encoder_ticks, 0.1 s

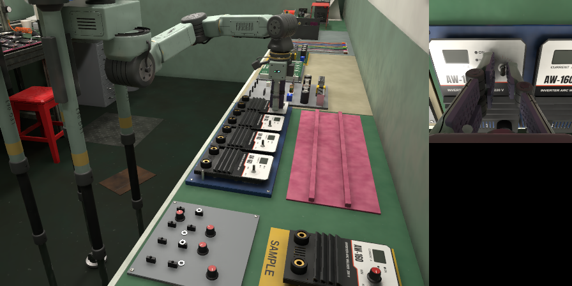R joints -81 99 80 112 78 96 149, 639 184 854, 0 0 -100, -2 -100 0, 15. Torso joints 576. Base. Camera 735 -927 1264, -24 86 -45, 96 26 0
1130,3176,2961,3317,2937,3135,3740,15,576,0,0,2048

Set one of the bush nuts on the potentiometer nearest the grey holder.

1133,3177,2961,3321,2936,3134,3733,15,576,0,0,2048
